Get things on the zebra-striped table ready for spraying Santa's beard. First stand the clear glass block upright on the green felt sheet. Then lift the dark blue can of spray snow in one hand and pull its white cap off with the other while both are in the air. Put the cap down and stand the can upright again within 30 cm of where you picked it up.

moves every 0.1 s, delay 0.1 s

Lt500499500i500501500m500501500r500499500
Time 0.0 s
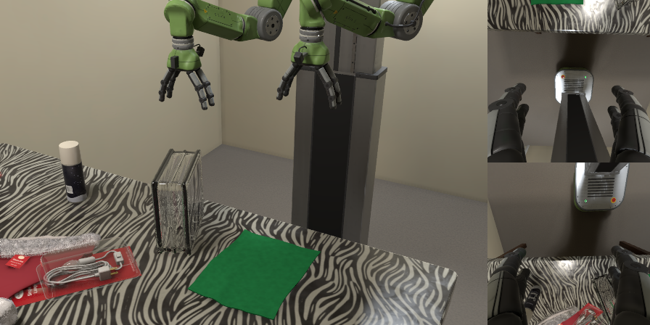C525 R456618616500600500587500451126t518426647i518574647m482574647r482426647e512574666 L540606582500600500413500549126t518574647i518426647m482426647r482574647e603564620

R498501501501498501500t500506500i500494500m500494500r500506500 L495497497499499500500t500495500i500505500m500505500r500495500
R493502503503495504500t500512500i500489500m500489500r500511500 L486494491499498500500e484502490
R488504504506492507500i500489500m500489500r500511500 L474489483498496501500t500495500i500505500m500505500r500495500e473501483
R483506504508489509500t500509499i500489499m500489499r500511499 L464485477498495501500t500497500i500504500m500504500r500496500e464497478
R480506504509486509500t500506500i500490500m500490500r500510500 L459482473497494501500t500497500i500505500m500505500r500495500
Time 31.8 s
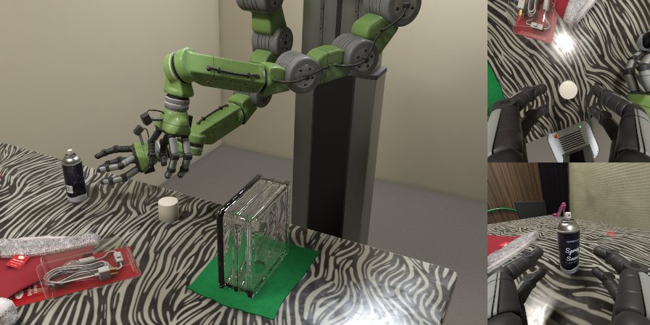C525 R403654581406518471470500595076t519454646i518546646m482546646r482454646e506624658 L449640550479597484440500580066t519541646i518459646m482459646r482541646e533590589

R516494505
hold
hold
hold
hold
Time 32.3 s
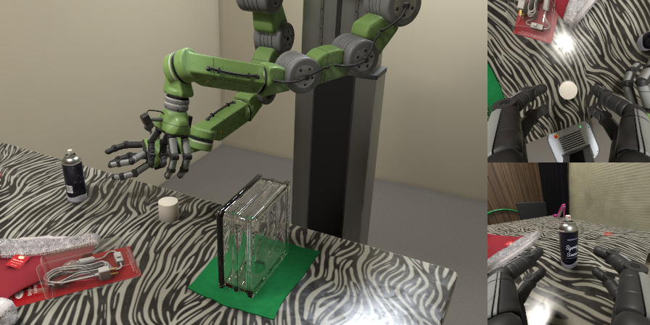C525 R408653583406517471470500596076t519454646i518546646m482546646r482454646e510624663 L449640550479597484440500580066t519541646i518459646m482459646r482541646e533590589

hold
hold
hold
hold
hold
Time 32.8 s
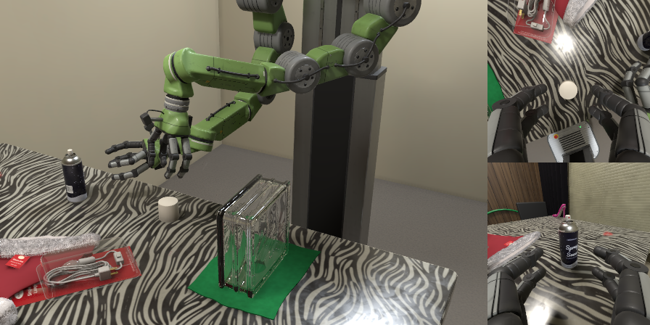C525 R408653583406517471470500596076t519454646i518546646m482546646r482454646e510624663 L449640550479597484440500580066t519541646i518459646m482459646r482541646e533590589

done
